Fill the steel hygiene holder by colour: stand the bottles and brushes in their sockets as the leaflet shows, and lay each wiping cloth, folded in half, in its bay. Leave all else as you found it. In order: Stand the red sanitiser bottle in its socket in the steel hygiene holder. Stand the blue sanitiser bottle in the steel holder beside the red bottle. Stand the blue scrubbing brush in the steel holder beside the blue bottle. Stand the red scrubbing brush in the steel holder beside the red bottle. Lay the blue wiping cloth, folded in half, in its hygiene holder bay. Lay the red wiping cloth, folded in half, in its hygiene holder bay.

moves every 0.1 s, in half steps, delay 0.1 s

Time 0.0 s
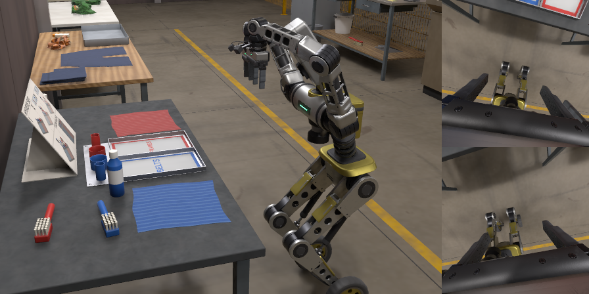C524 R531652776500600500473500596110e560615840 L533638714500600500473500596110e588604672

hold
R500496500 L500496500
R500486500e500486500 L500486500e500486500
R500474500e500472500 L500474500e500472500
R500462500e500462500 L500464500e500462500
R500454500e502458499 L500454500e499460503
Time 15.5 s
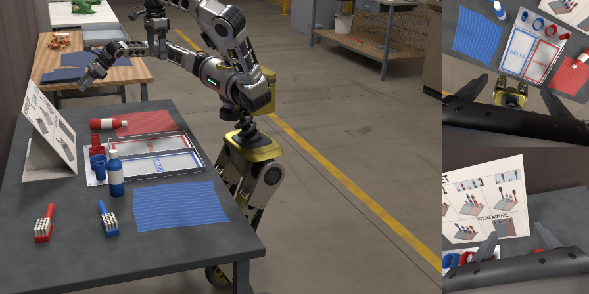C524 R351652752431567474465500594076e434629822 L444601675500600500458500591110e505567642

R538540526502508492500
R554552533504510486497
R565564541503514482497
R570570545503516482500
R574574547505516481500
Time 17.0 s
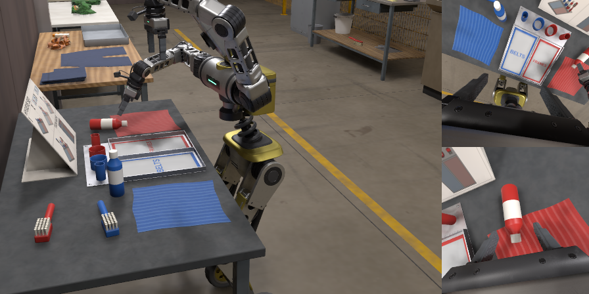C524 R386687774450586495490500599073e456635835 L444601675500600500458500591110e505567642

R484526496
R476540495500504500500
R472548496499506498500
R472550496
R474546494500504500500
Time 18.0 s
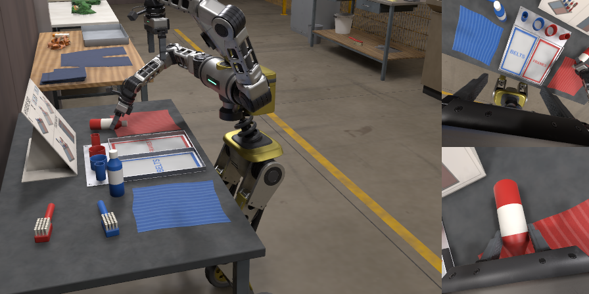C524 R377704772451587497495500600049e444636830 L444601675500600500458500591110e505567642

R500502500500500500490
R500502500500500500490
hold
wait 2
R501484502
R503462501
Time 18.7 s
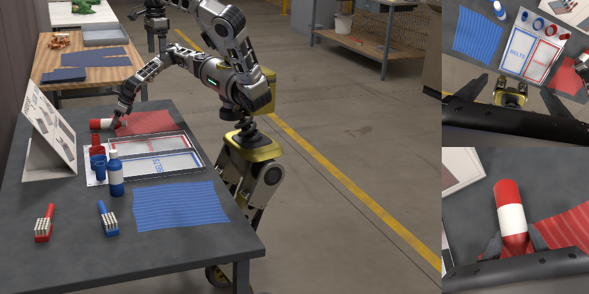C524 R376703772451587498495500600049e444636830 L444601675500600500458500591110e505567642

R501432497502496503500
R499416491506490503500
R500424479516474507500
R499440466523458512500
R497456460528450512500
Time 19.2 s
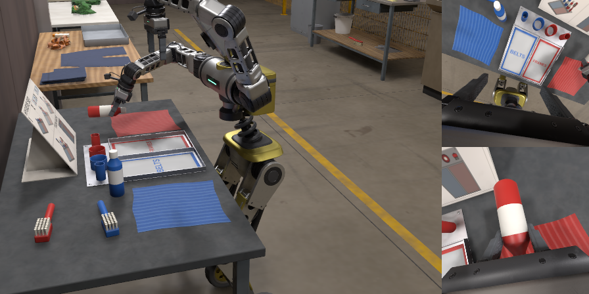C524 R377686769448585497481491598049e446634831 L444601675500600500458500591110e505567642

R498466457530448512500
R498468457529448513500
R498470457529450513500e479488487 Le500500500
R498470457530450515500
R500468456530450515500
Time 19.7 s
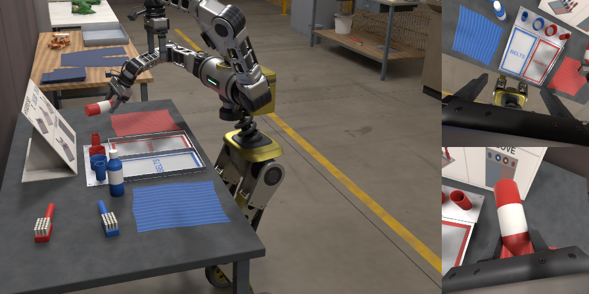C524 R376676756439579493438459566049e439632826 L444601675500600500458500591110e505567642

R500470456531450514500
R498468457532450516500
R500470456532450516500
R500470456531452517500
R500472456532452519500
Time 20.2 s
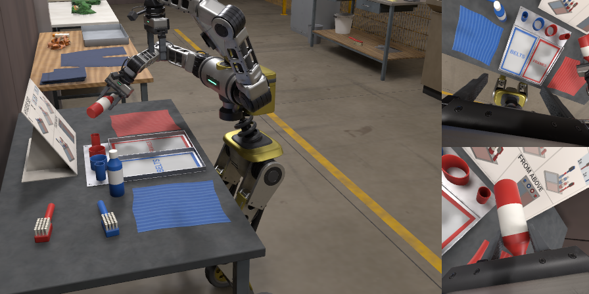C524 R376668745434574487425437520049e433630822 L444601675500600500458500591110e505567642

R500474456533452518500
R500476456533454518500
R501480453533454520500e481482479
R500486452533454520500
R500492452533454520500
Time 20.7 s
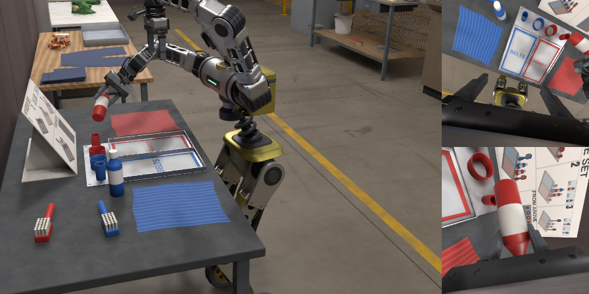C524 R376662733429568478441427466049e427626816 L444601675500600500458500591110e505567642

R501498451535454521500
R501502451535456524500
R501504451535456524500
R502506448535456524500
R502506448534458527500e480484465
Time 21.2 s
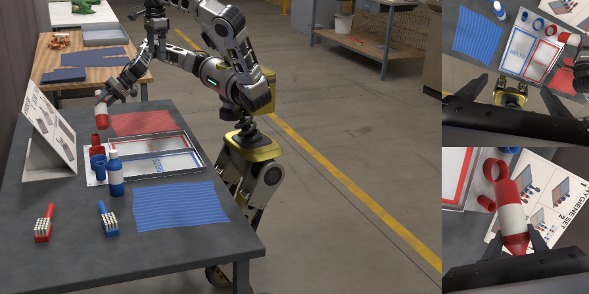C524 R376663717427560468485440421049e420623806 L444601675500600500458500591110e505567642

R500506449534458527500e482484464
R501504451534458527500
R503506450535460528500
R502506448533460529500
R502508448533460529500
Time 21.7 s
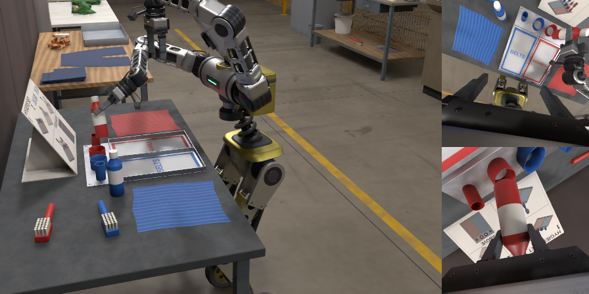C524 R377665704426554459527468409049e416620798 L444601675500600500458500591110e505567642

R503510454532462528500
R503514461527468523500
R503522473518478515500
R501530486508490507500
R501522495504496502500
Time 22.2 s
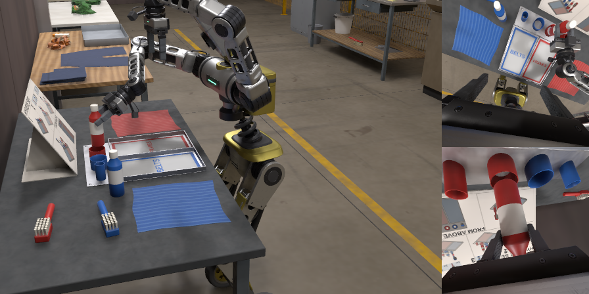C524 R377671693428549451556499417049e412620788 L444601675500600500458500591110e505567642

hold
R501498502
hold
hold
hold
R497512502
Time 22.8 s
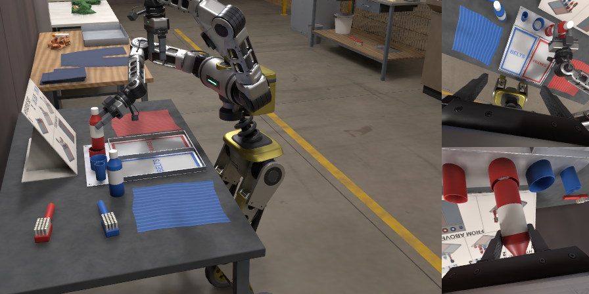C524 R377672693429550451557500418049e412620788 L444601675500600500458500591110e505567642

R490528503
R492544502
R499552503
R500544504e495516487
R500532504e497510490
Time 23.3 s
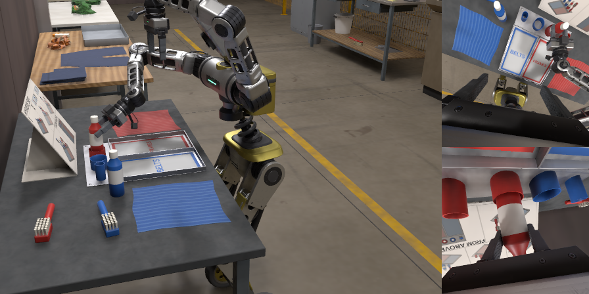C524 R376681693429549450557499418049e411626787 L444601675500600500458500591110e505567642

hold
R502514503
hold
hold
R500516504503500498523 L494516490498500504500
R500512504 L487534478496502509500
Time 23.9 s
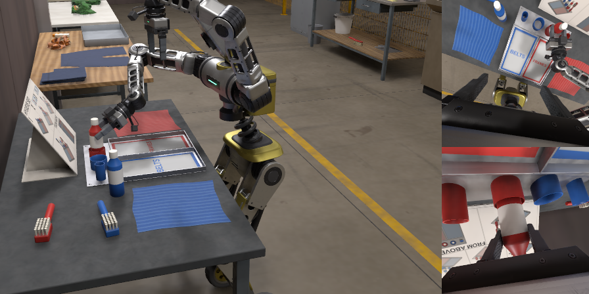C524 R376682693428548450557499418049e410627786 L444601675500600500458500591110e505567642

R502490503 L479556459494502513500
R506460503 L473574446492502518500e509522439
R509434504 L468586437492504523500e503536422
R508418507499504498500 L465594432491504524480e505542425
R508422514490518494500 L465596432489504525500e510536438
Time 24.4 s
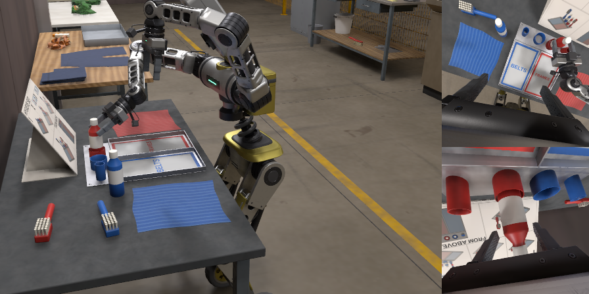C524 R377676694429549450557500418072e412622789 L438618663485599494460500592110e507572629

R505436520481532490500 L466596434489504525500e515532450
R500462523472542488500 L465596432490504527500e513532455
R497488523469548486500 L464596431489504525500e506544450
R496498521468550484500 L464594431491504524500e498556445
R497498523468550484500 L465594432491504524500e496570442
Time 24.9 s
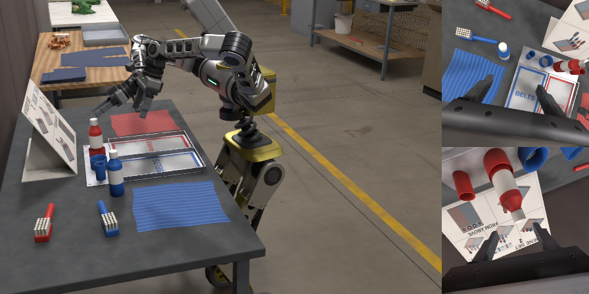C524 R378662700420548465528478407072e413618789 L428645644462591485463500593090e509583614

R498498524468550484500 L467588436491504524500e496578445
R498500524468550484500 L471578443490502522500e498576453
R497500523469550486500 L479558456493500516500e499564463
R500500523469550486500 L485538470495500512500e503550473
R502500524468550484500 L493518483
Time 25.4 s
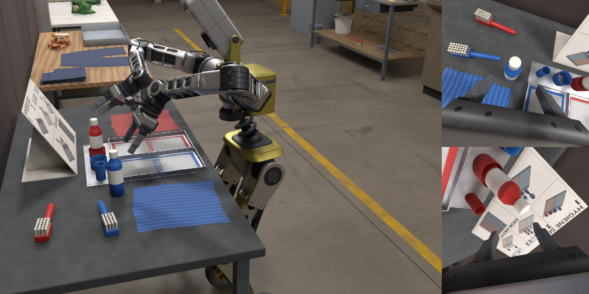C524 R377661706416554489479449417072e410620783 L420667628445581480467500594090e508603600

R501500522468550484500 L499506494
R501500522468550484500
R501502522468550484500
R503500521469550486500
R503500521469550486500e499502498
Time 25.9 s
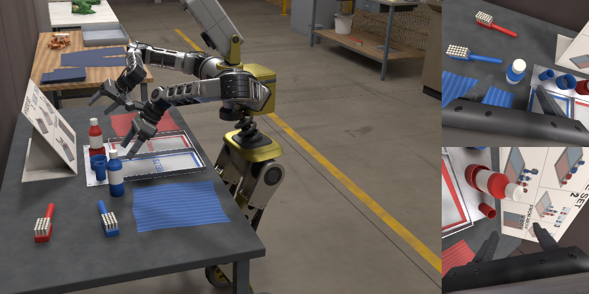C524 R378661713425566509438435457072e409623779 L419669626442579479467500594090e509606599

R504500519468550484500e503484501
R504500519468550484500e505476509
R504500519469548486500e506480510
R504500519468550484500e504496514
R506502518468550484500e502506515
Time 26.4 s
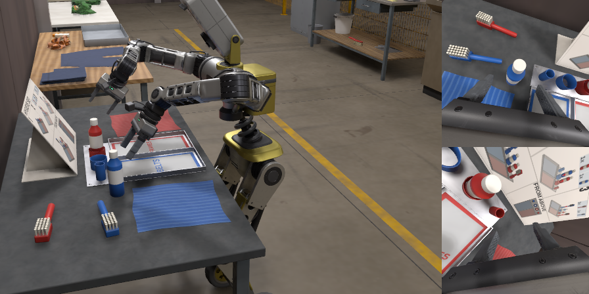C524 R379661718443580518421440512072e410620780 L419669626442579479466500594090e509606599

R505502516468550484500
R504500514468550484500
R504500514469548486500
R505500513471546487500
R504500511474542487500
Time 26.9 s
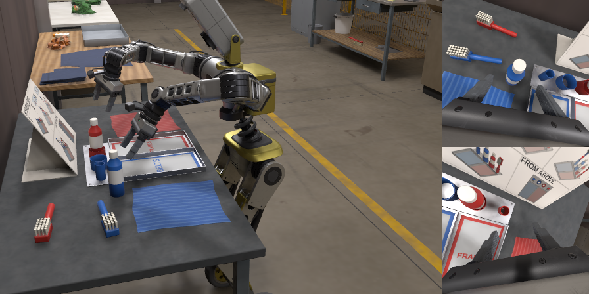C524 R380662723466593512434467568072e411624786 L419669626442579479467500594090e509606599

R502498508479530491500
R501500506485520495500
R501500502494510497500
R500500500
hold
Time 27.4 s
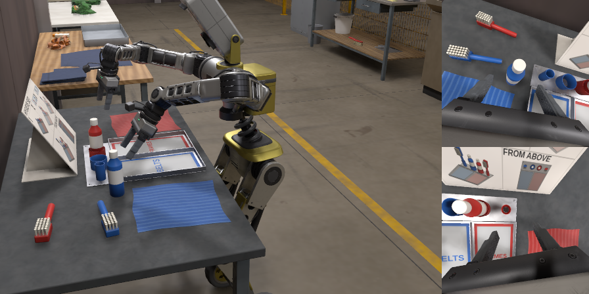C524 R381661724474596505449481584072e411625790 L419669626442579479467500594090e509606599

hold
L492512498
L480528493
L471540489
L465548488
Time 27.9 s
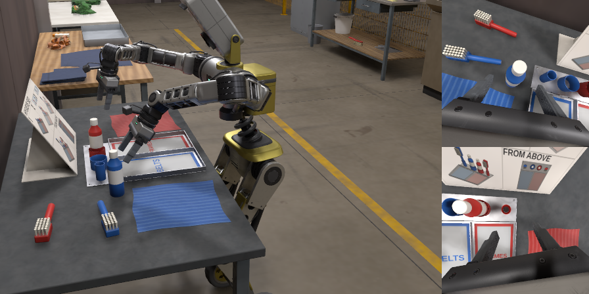C524 R381661724474596506449481584072e411625790 L416673625442579479466500594090e506607599

L465550488
L468546489
L476534491
L484522496499502503460
L492512498498500501460
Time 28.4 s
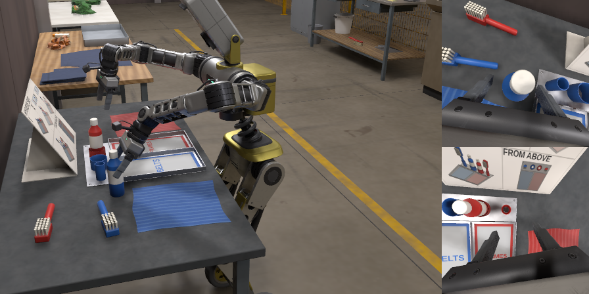C524 R381661724474596506449481584072e411625790 L408685622442579479467500594090e498613600

L496506498500500500460
L499502498500500500460
L500502500500500500490
L500502500500500500490
L500502500500500500490
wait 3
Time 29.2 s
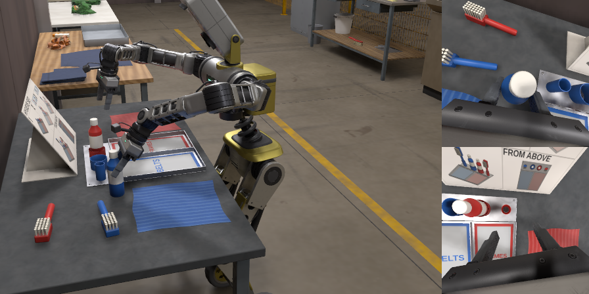C524 R381661724474596506449481584072e411625790 L408686622442579479467501594049e497614600

L497482499
L497460502
L489432518501504502500
L481420539501510502500e495458519
L465424567500516500500
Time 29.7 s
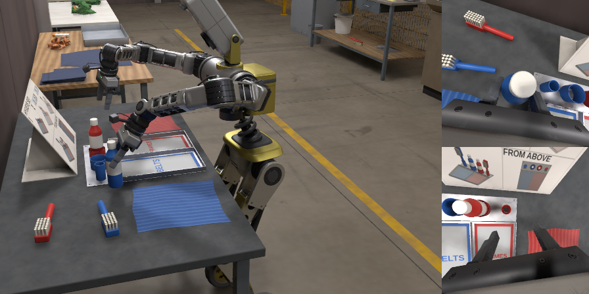C524 R381661724474596506449481584072e411625790 L406676625441579481469500595049e498611601

L452436593500520500500
L446452606500522500500
L446468610500524500500
L445490613501526502500e435498559
L444508611501526502500e434508562
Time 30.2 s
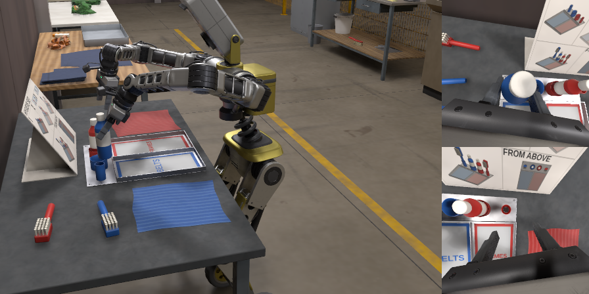C524 R381661724474596506449481584072e411625790 L392663651439579493489500599049e485603613

L451522598501522502500e440518556
L460528579501516502500
R500500500 L477534548501510502500
L490534522
L497522506500502500500
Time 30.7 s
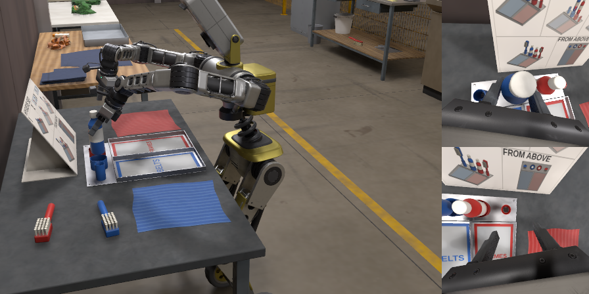C524 R380661725474596506449481584072e411625790 L382670673438579503505499600049e470608627

hold
hold
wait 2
L500514496
L499532494
L498544497
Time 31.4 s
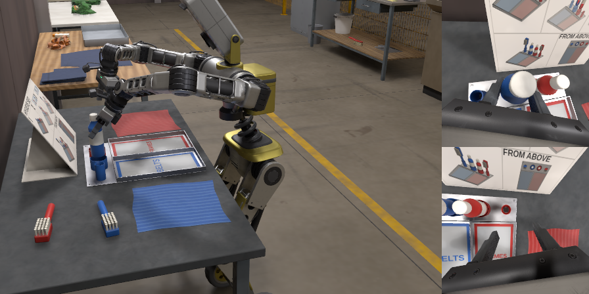C524 R381661724474596506449481584072e411625790 L381673673439579504505500600049e469610627

L500546500
L500540500
L501526502
L500512500
hold
